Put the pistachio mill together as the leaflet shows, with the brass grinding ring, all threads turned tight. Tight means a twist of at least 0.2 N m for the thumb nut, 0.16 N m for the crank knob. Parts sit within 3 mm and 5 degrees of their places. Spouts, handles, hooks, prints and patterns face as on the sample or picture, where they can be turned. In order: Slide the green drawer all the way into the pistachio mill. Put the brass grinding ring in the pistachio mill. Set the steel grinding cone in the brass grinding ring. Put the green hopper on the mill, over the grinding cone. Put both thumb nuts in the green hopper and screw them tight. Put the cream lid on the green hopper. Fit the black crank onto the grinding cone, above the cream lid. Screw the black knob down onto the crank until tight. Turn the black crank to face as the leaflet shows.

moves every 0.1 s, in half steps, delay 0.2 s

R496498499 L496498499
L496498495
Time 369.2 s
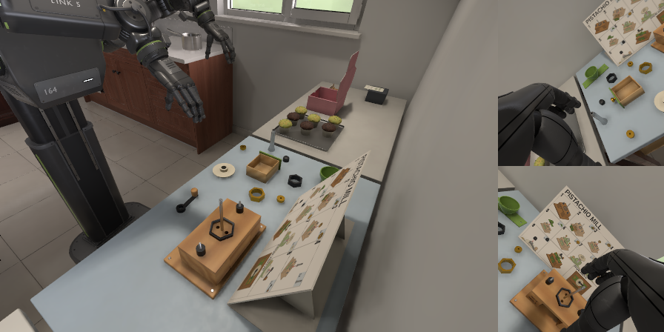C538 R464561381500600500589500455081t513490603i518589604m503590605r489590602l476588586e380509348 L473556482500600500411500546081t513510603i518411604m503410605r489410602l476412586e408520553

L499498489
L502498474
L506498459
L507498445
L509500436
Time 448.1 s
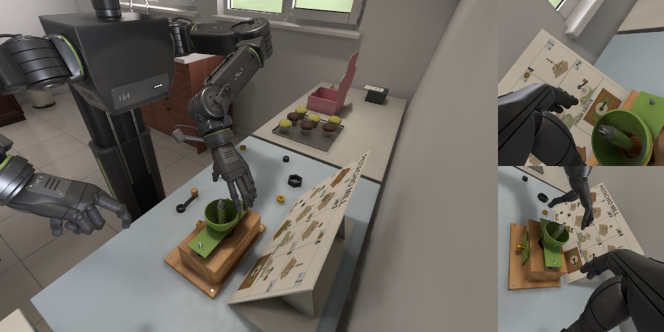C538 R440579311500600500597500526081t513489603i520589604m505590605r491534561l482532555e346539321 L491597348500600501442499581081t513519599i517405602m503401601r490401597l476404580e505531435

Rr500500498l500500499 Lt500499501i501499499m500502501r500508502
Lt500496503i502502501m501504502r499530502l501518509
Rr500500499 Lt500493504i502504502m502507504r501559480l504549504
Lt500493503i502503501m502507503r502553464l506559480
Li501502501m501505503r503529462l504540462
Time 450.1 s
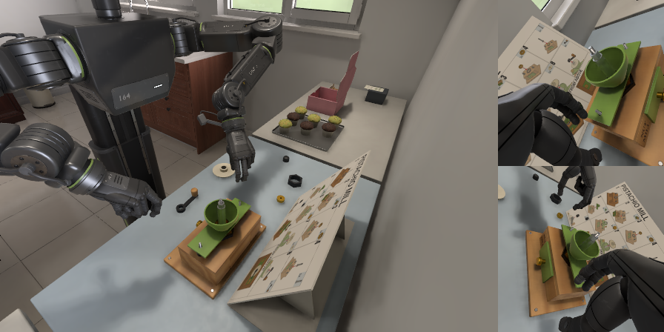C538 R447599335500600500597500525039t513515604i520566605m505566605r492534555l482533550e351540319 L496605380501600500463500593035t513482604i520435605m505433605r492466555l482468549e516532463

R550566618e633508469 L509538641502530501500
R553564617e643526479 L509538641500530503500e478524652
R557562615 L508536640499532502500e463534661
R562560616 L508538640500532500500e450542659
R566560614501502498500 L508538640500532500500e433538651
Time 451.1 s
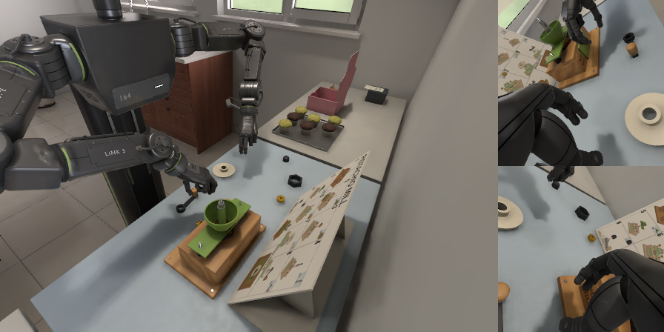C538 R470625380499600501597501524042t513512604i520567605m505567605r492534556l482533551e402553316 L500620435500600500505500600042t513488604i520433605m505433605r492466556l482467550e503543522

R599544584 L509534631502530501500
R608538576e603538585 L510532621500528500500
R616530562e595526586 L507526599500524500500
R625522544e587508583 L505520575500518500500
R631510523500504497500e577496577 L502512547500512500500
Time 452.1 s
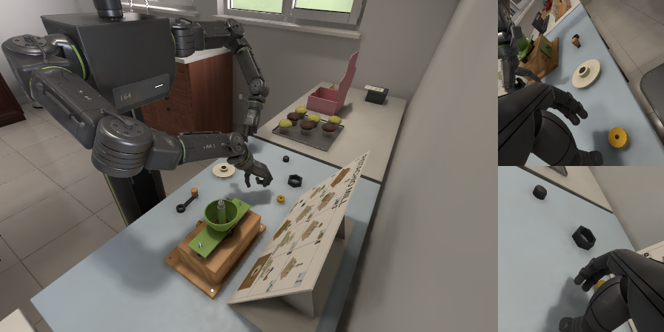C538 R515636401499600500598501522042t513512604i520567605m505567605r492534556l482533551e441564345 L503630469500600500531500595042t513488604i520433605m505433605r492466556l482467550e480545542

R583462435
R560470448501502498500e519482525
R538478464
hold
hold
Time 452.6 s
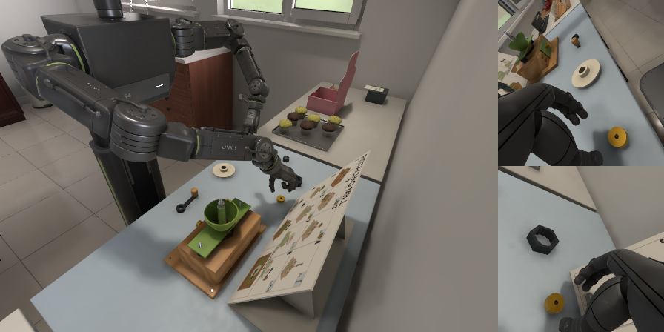C538 R532630390499600501598501521042t512512604i520567605m505567605r492534556l482533550e447560352 L503630469500600500531500595042t513488604i520433605m505433605r492466556l482467550e480545542

R501496496
hold
hold
hold
hold
R496498499
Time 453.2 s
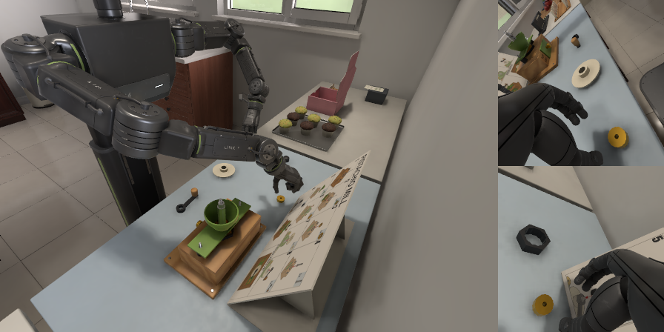C538 R534629388500600501598500521042t512512604i520567605m505567605r492534556l482533550e448559353 L503630469500600500531500595042t513488604i520433605m505433605r492466556l482467550e480545542

R495500496 L495498496
R494500495
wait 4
R496504505 L494504501
R495510509 L489512501
R493524515498500499500 L482524504
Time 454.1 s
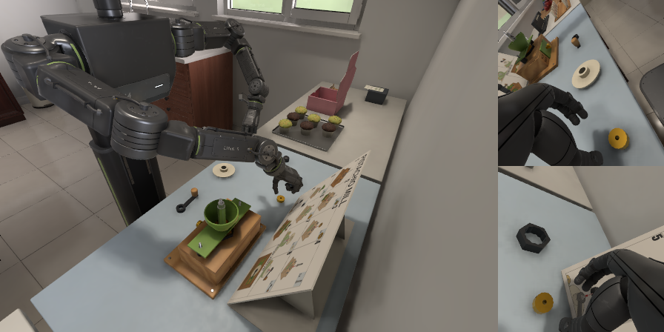C538 R534630388500600501598500521042t512512604i520567605m505567605r492534556l482533550e448559353 L503630468500600500531500595042t513488604i520433605m505433605r492466556l482467550e481545542

R492534519 L478536506
R493544522 L478544506
R491550521e501546528 L479550507
R493548515e495548526 L486546505
R494540508e493546522 L490540503
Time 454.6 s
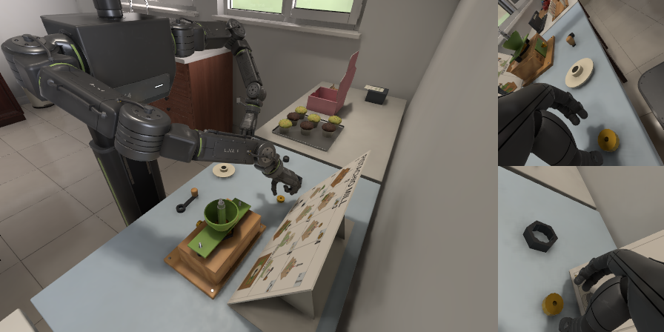C538 R534635390500600500598500521042t512512604i520567605m505567605r492534556l482533550e448562355 L500635469500600500531500595042t513488604i520433605m505433605r492466556l482467550e482545541

R496528502e494536518 L494528501
R497520500e495526514 L496520499
Re497516510
hold
R496500499
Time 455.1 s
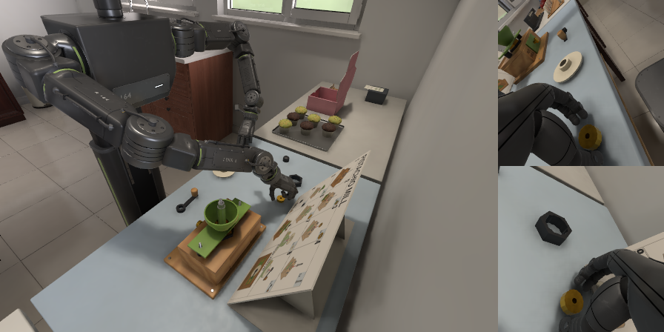C538 R533642392500600500598500521042t512512604i520567605m505567605r492534556l482533550e447570359 L498643470500600500531500595042t513488604i520433605m505433605r492466556l482467550e486546538

hold
hold
hold
Rt500505500i500495500m500496500 Lt500495500i500505500m500505500
hold
Rt500505500i500495500m500496500 Lt500495500i500505500m500505500
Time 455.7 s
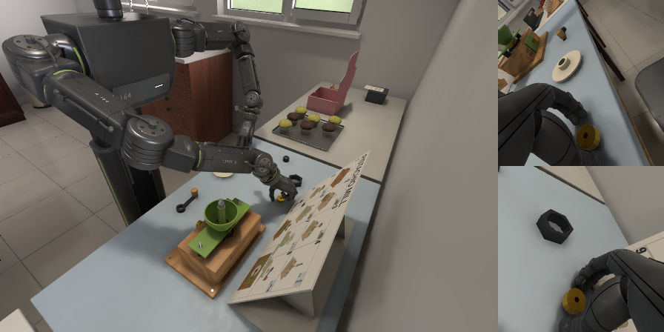C538 R533643392500600500598500521042t513512604i520567605m505566605r492534556l482533550e446571359 L498643470500600500531500595042t513488604i520434605m505433605r492466556l482467550e487546538

Rt500504500i500495500m500496500 Lt500496500i500505500m500504500
Rt500504500i500495500m500496500 Li500505500m500504500
Ri500495500m500496500 Lt500497500i500505500m500504500
Rt500504500i500495500m500496500 Lt500497500i500505500m500504500
Rt500504500i500495500m500496500 Lt500496500i500505500m500504500
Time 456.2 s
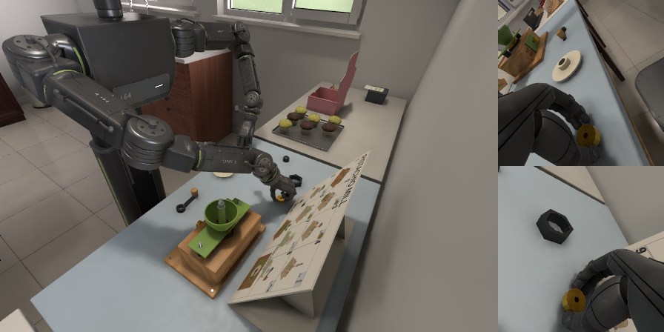C538 R533643392500600500598500521027t513519604i520558605m505559605r492534556l482533550e446571359 L498643470500600500531500595027t513481604i520442605m505441605r492466556l482467550e487546538

Rt500499500i500499500m500496500 Lt500501500i500502500m500504500
Rm500496500 Lt499500500m501500500
Rt501506499i499496499m500499500r500500499 Lt500493499i500504499m500501499r500500499l500500499
Rt501514497i499493498m500498499r500500497l500500498 Lt501486497i499506498m500504498r500500498l500500498
Rt501511498i500495499m500499499l501500498 Lt502483496i499508498m499506498r500500497
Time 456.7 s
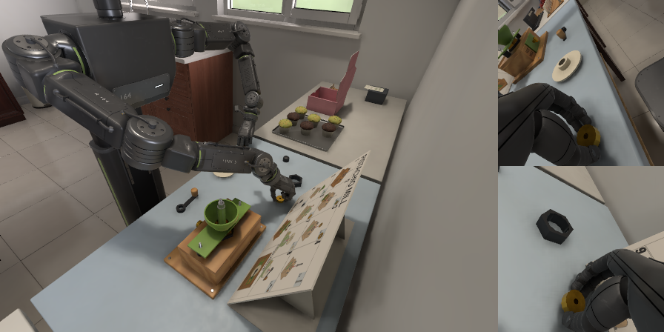C538 R533643392500600500598500521024t513519605i520555606m505555605r492534556l482533550e446571359 L498643470500600500531500595024t512481605i520446606m506444605r492466556l482467550e487546538

Rt501511498i500494499m500497499r500500497l501500498 Lt502485496m500507498l501500498
R497496500i499494498m500496498l501500498 L497496500t502485496i499509497r500500498l501500498
R497490500i499493498r500500498 L497490500r500500498
R495478496t501511497r500500498l500500498e495500491 L496482495500498500500r500500498l500500498
R491462488r500500498l500500498e493496477 L497470488500494500500
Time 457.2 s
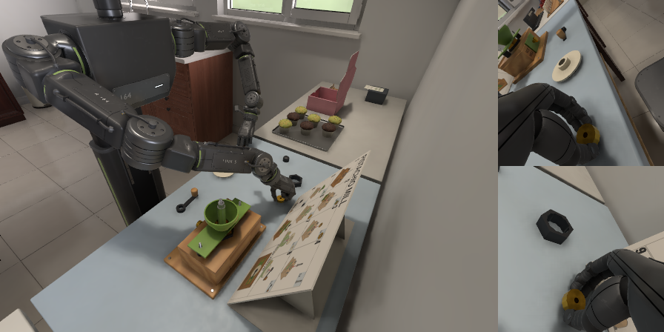C538 R533643392500600500598500521021t512521605i520555606m505556605r492534552l483533547e446571359 L498643470500600500531500595020t513478604i521446605m506445605r492466552l483467547e487546538

R482446474e484486455 L498460470500486500500r500500498l500500498
R473432454500498500500i498493498r500500498l500501498 L498454448500476500500
R465422435t502512497 L498454425502464501500
R457420421500496500500t502513497i498492498m500495499r500501498 L499456403500452500500r500499498l500499499
R452420409t502515496i499491497m500494498l500501499 L497458389500444500500
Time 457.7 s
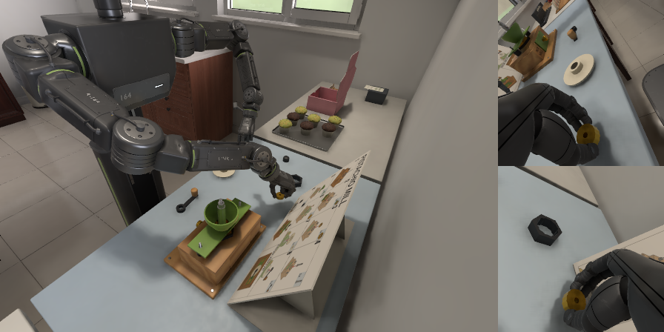C538 R531634388500600500598500521021t512522604i520554606m505556605r492533549l482534544e444568353 L499637465500600500523500597020t513479604i521446605m506445605r492467549l482467545e485545539

R448418404500496500500 L498458379498440499500e555518449
R446418400502496501500r499501499 L496458375498436499500
R440418398502494501500e432448422 L498458372497432498500t503485496r499499499l500499499
R437418395 L501456369495430496500
R433422394502494501500 L500454366494428498500
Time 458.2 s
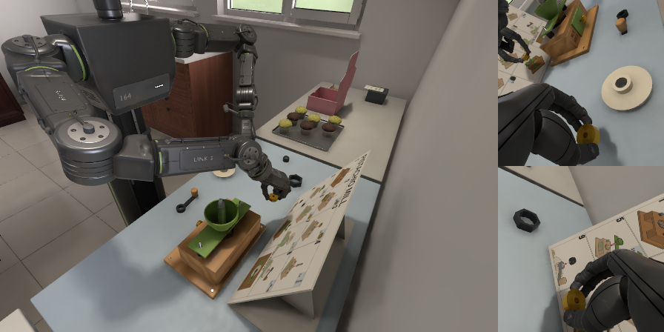C538 R522619370501600500597500523020t512522604i521554605m505555605r492535547l482535543e433560335 L498630443499600503486497599020t513479604i521447605m506445605r492466548l482466544e494547531

R426428397502494501500 L500456366494428498500
R419436399 L499456368497428498500
R411444403500494500500 L497458371498428499500
R402456408499494502500t503515496r500501499e398474456 L495458372498428499500e548524314
R395470416499494502500e393478462 L493460373500430500500e547448286
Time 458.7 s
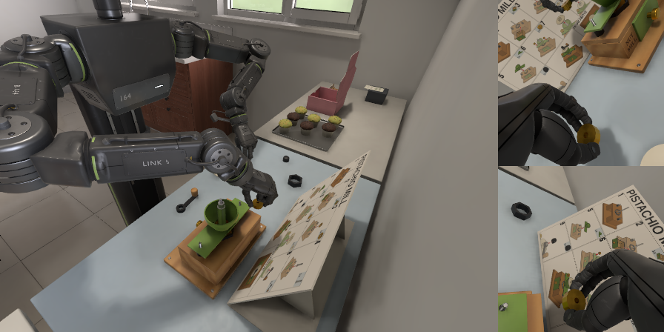C538 R508605349501600500596499527020t512522604i521554605m505555605r491535547l482535543e417551321 L499621417499600501442499582020t514479604i521446605m506445605r491465547l482465543e508557509

R387488427502494501500e388486469 L494460374501430498500e531372258
R382506436502494501500e424496481 L498456375502428497500e502336256
R390524450e395504485 L503454378502426494500e464342269
R404538464502496501500 L503452378501426496500e435370297
R429546480 L503454378501428496500e415400320
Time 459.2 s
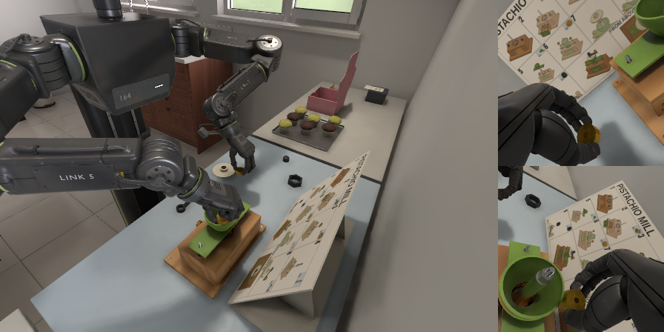C538 R488601334500600500595500531020t513522604i521554605m505555605r491536547l482535543e395548313 L498614392497600501411497546020t514479604i521446605m506445605r491465547l482465543e517546467

R455548490 L501460382500432497500e405430342
R477540497 L498474395498440499500e408460370
R490530500 L496490414498452499500e419488396
L497508442498466499500e443510430
L496520466498480499500
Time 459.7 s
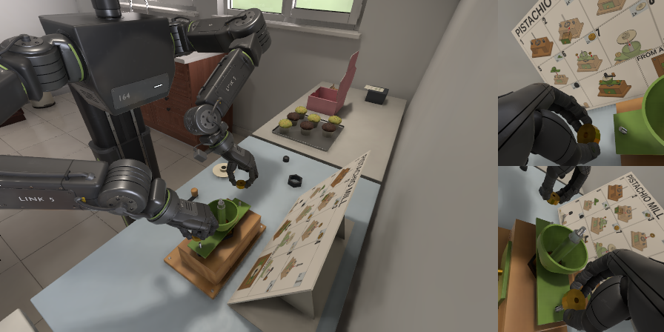C538 R476610329500600501595500532020t513522604i521554605m505555605r491536547l482535543e383550313 L499607368499600501400499501020t514479604i521446605m506445605r491465547l482465543e502527432

L498524486
L498520496
hold
hold
hold
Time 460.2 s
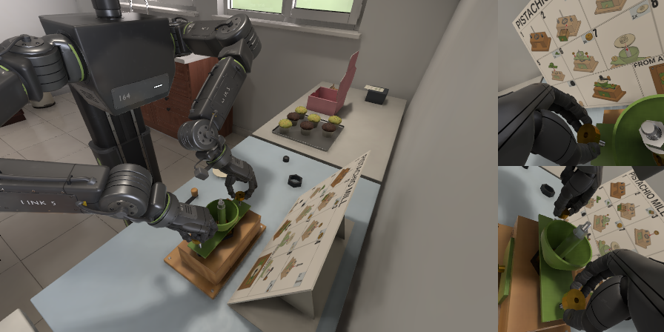C538 R476611329500600501595500532020t513522604i521554605m505555605r491536547l482535543e383551313 L499611362499600501401500489020t514479604i521446605m506445605r491465547l482465543e494529423

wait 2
Lt500484496i498508498r500499500
Rt504515496 L499500504
R501498506 L501500506
R502498507
L501498506
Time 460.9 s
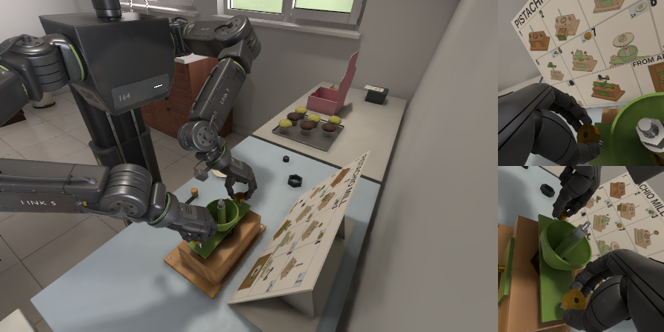C538 R476611329500600501595500532020t513522604i521554605m505555605r491536547l482535543e383551313 L499612362500600501401500489020t513478604i520446606m506445605r491464547l482465543e494530423

hold
hold
Rt501515496
hold
hold
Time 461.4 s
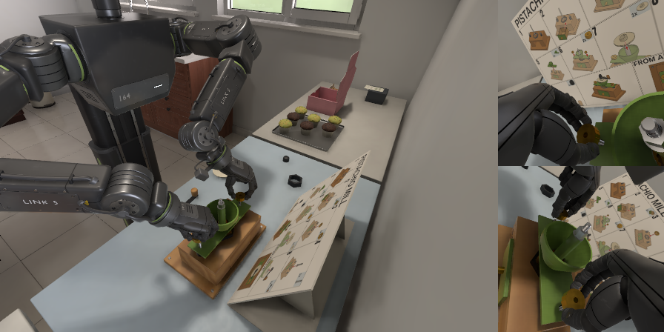C538 R477611330500600501595500532020t515521604i521554605m505555605r491536547l482535543e383551313 L499612362500600501401500489020t513478605i520446606m506445605r491464547l482465543e494530423

R500500503 L499500504
R502504501502500501500 L499504504
R502508501504500501500 L499508504
R501512498506500502500 L500512503502500501500t502485495m499507497
R500514500 L500512503
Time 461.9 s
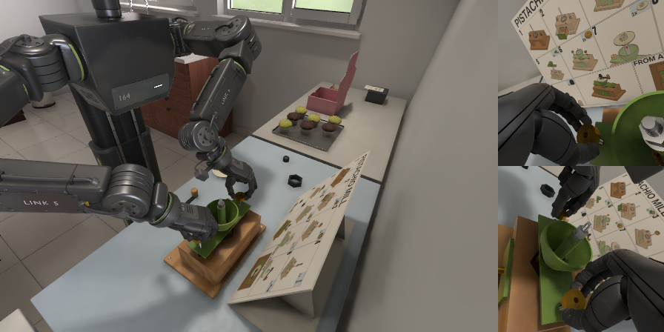C538 R477612330499600501595500532020t514521604i521554605m505555605r491536547l482535543e383551313 L499612363500600501401500489020t513478605i520446606m506445605r491464547l482465543e495530423

R500514500 L500512503
R500510503 L499510504
R500506503t500515496m500496499 L498508503
hold
hold
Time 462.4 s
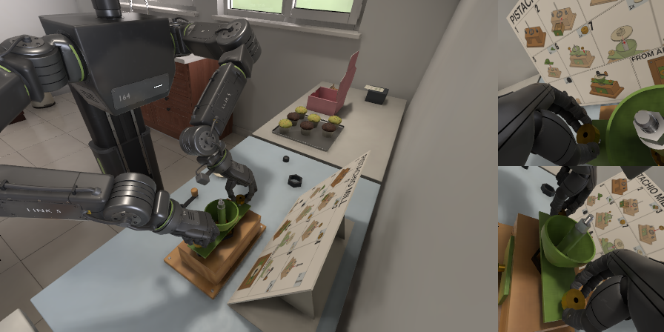C538 R477615329499600504595500532020t514521604i521554605m505555605r491536547l482535543e384552313 L499615363499600502401499489020t514478604i520446606m505445605r491464547l482465543e494532422

hold
R499498504
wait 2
R499500504498500499500t503517495i498490497m500493497 L500500503t501483495i498510497m500507497
R498504503496500499500t504519495i497489497 L500504503498500499500t501481495i498511497m500508497e505514504
R498506503494500498500t504519494 L500506503496498499500t501481494i498511496
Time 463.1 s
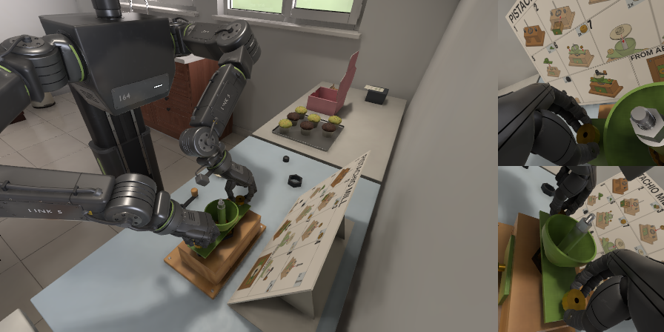C538 R477615329499600504595500532020t512522604i521554605m506555605r491536547l482535543e385552313 L499615362499600502401499489020t514478604i520446606m505445605r491464547l482465543e494532422

R499508502494500498500m499493497 L502508504
R500506503t502519494 L499508504
R500506503496506499500i499488496 L499506504498506499500
R499502502497540500500 L500504503498540499500e528514529
R499502502499578502500e493514502 L500502503500578500500
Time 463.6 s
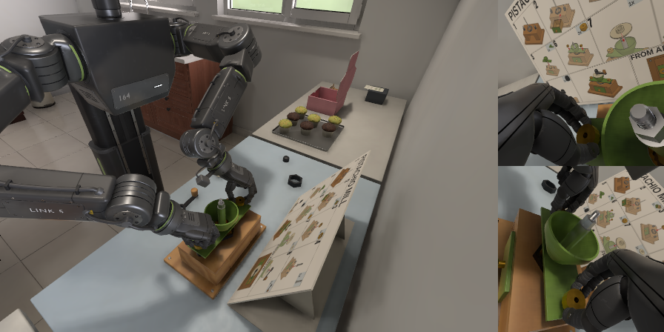C538 R477616329500600501595500532020t514522604i519555606m505555605r491536547l482535543e384553313 L499617362499600500401499488020t513479604i519446605m505446605r491464547l482465543e495534423

R499502502499610502500 L500502503500610500500e561502575
R500500500498628499500 L499502502500630500500e569514594
R500500500497640498500 L499502502498638499500e572532609
R501500498496644495500 L499502502498642499500
R502500501498634496500e584512512 L500500503498632499500
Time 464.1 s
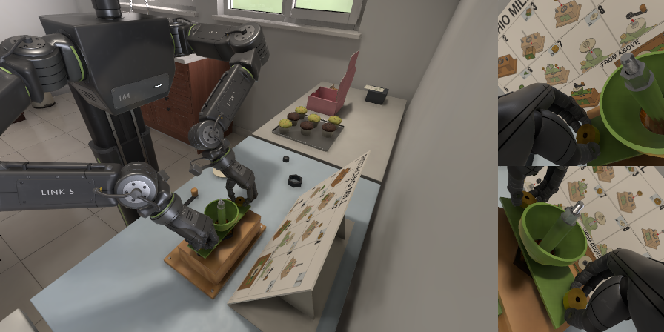C538 R477617329497600500599503484020t512523604i521555606m505556605r491536547l482535543e384555313 L499617362499600500407499537020t514479604i519447605m505447604r491464547l482465543e503535432

R500500503498614496500e606444507 L499500502496614499500
R500500503497598498500e621390508 L499502502497598500500
R498498499496584499500e623368517 L498502503497584500500t499480494i499510497
R496498495496560502500t507517495m500490497e592398518 L500500503497558500500
R496498495496536502500 L500500503497534500500
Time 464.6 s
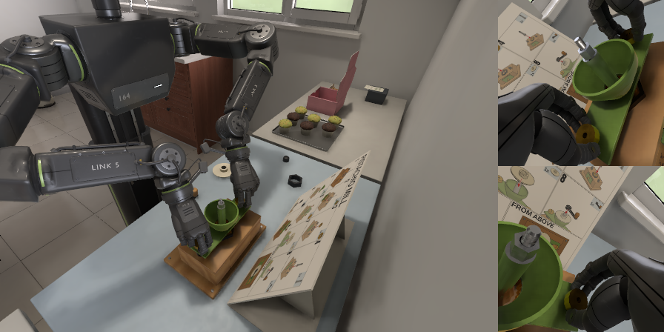C538 R477617330500600502553501415019t510523604i520554605m505557605r491536547l482535543e399552315 L498617362500600501466499594020t514479604i519447605m505446604r491464547l482465543e511535446

R496498495
hold
Rt505519494m500493497
hold
Rt502515496i498492498m500496499 Lt500485496i499508498m500506498
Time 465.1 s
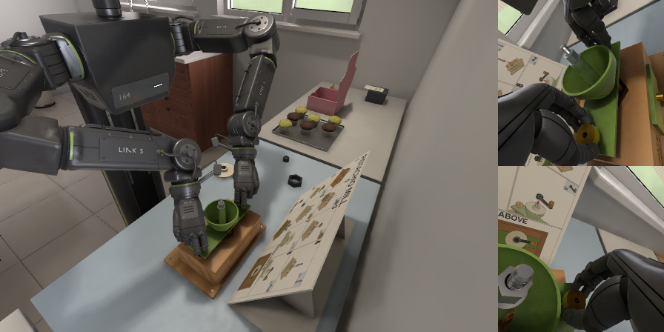C538 R477617329500600500529500404020t513522604i520554605m505554604r491536547l482535543e410540317 L498617362499600500491500600020t513478604i520446605m505446605r491464547l482465543e510530446

R499500502500502500500t500505499i499497499m500499499 L502502501500502500500t500495499i500503499m500502499e502508504
Rt499500500i500501500m500501500e509492505 Lt500501500i500499500m500499500e504514505
R499500502500500500500t500499500m500501500 L500502503500500500500t500501500m500499500
R499498502499488502500t500499500i500502500m500502500e503480502 L499502502500488500500t499501500i500498500m500498500e509530512
R500498500500454500500t500498500i500502500m500502500 L498502503501450498500t499502500i500498500m500497500
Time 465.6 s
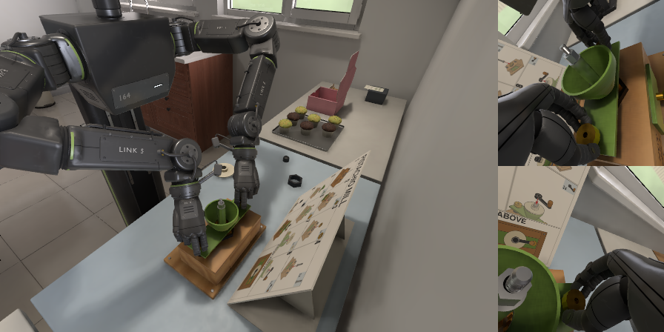C538 R477617329500600500528500404022t513520605i520555605m505555604r491536547l482535543e411540318 L499617362499600500492500600022t514480604i520446605m505445605r491464547l482465543e511531446

R500498500500422500500t500495500i500507500m500506500r500499501l500500501e454478484 L500500503500408500500t500505500i500493500m500494500r500501501l500500501e500558500
R504498495500428500500t500491500i500510500m500509501r500498503 L502496501498376499500t500508500i500490500m500491501r500501504l500501503
R507498491m500508501r500499505l500498504 L501494498497368498500t500506500i499491500m500492501r500501503
R511498486t500497500l500499503 L506494495497400498500r500501505l501501504e477528452
R511500486r500500502l501499505 L513496493498440499500r500501504e483514467
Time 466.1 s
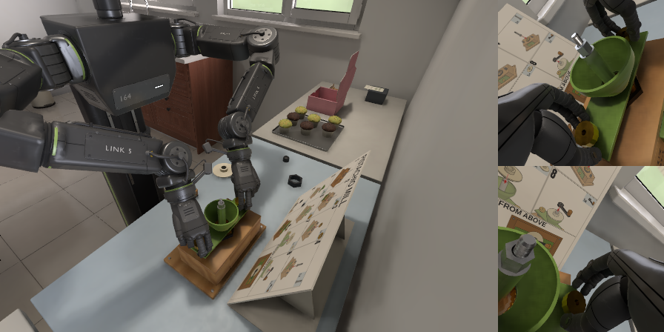C538 R477617329500600500555500417035t513514605i520562605m505561605r491534548l482535543e406536316 L499618363499600501456498590034t513485604i520438605m505439605r492465549l482466544e511539447

R510500490t500501500m500501500r500500503 L517498491r500501504l501501503
Rt500504500l501499502 L515500491r500500502
R503498500l500500501 L511498493t500499500
Rt500508500r500500502l500500501 Lt500497500r500500501l500500501
Rt500509499 Lt500494500
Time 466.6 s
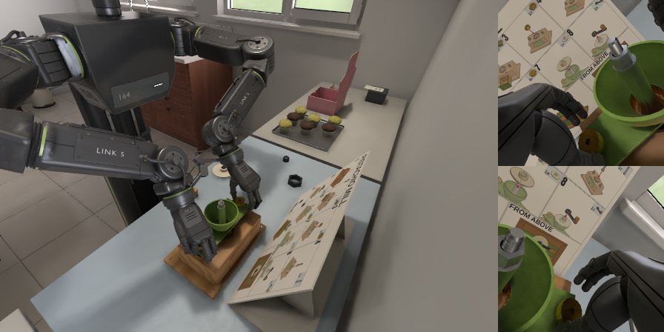C538 R479617326500600500562500422047t513507605i520566605m505566606r491534554l482533549e405534316 L501617361499600500421499562045t513491604i519433605m505434606r492466555l482467549e509543441

Rt500509499
Rt500510499 Lt500491500
Rt500511499 Lt500490500
R504498498t501511499 L504500501t500489500
R513498500t501512499 L512500504t501488500
R522498502t501513499 L521500506
R530498498t501514499 L529500505t501487499
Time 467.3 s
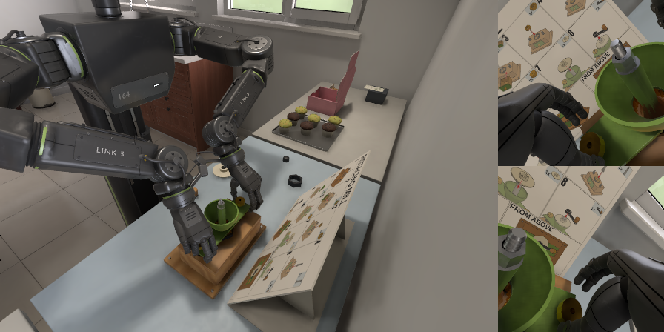C538 R479617327500600500563500422046t512508604i520566605m505566606r492534555l482533550e405535316 L501617360499600500421499562047t512493605i519433605m505434606r492466556l482467550e508543441

R530498491t502516499 L534500499t499485499
R529500479t502518499 L534500489t499483499
R519500472 L527500478t501481498
R505500468t497515498e488506496 L510500470t505485498
R489498471t497503499e478512493 L494498472t503496499e487504477
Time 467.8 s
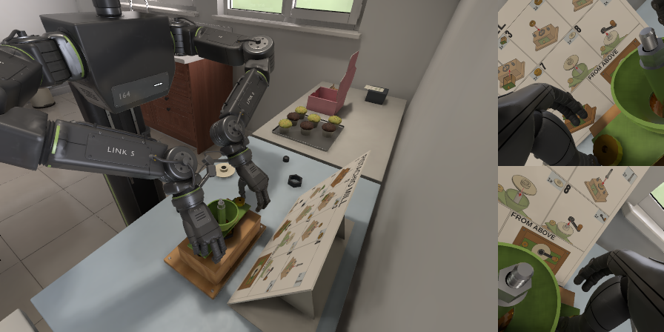C538 R484617326499600500562500422039t516515604i520566605m505566606r492534555l482533550e409535317 L507617361499600500421499561040t509486604i519433605m505434606r492466556l482467550e509543442

R478496480t499492501e470516490 L482496478t501508501e487500477
R473496489t499489502e466516489 L478496486t500511502
R473498499t500491501 L476498494498500499500
R473500509t499492501 L472500504t500509501
R476500522t499491500 L472500514t501510501
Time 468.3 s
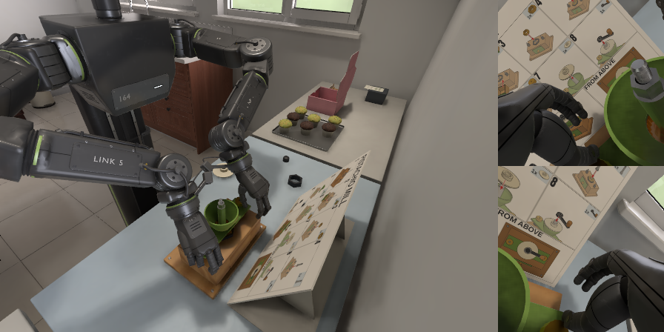C538 R482617320500600500562500422035t513519604i520566605m505566606r492534555l482533550e404537315 L506617355499600500421500562035t512481604i519433605m505434606r492466556l482467550e507543438

R480500530t499488501 L473500525t500512501
R490500535t500486501 L484502533t498514501
R503500538t503486501 L498502539t496515500
R518500532t505489500 L513502535t494512499
R528498522t507494500 L524502528t491507499e509492517
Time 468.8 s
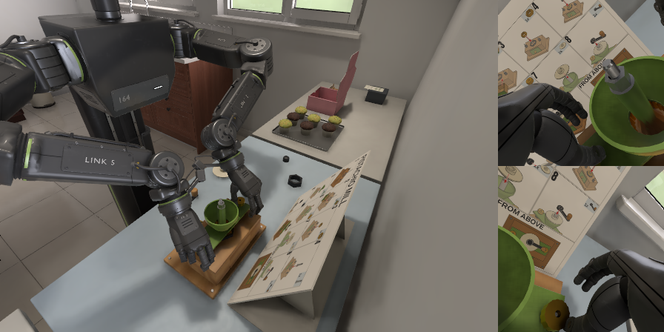C538 R478617323500600500562500422042t508512604i520566605m505566606r492534555l482533550e401538314 L501617357500600499421500562041t518487605i519433605m505434606r492466556l482467550e507543438

R531500509500500500500t507500500 L529502515t491501499e506496512
R530500498t505504500 L529500502t494496500e502494504
R522500484t502507500 L523500490t498494500e498504496
R513498477t500508500 L518500483t500493500e494504488
R502498474t498509500 L508498476t503492500
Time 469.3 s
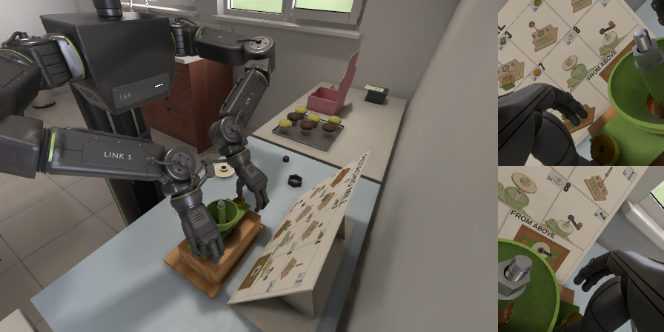C538 R483617326500600500563500422052t516502604i520566605m505566606r492534555l482533550e406538316 L506617361499600499421500561051t508497604i519433605m505434606r492466556l482467550e509543442

R492498471t496511500 L498498473t505492501
R481500475t494510500 L487498475t507492501
R472500481t492509500 L477498477t508493501
R465500493t490504500 L468500485t509496501
R464500505t489499500 L464500497t509501501
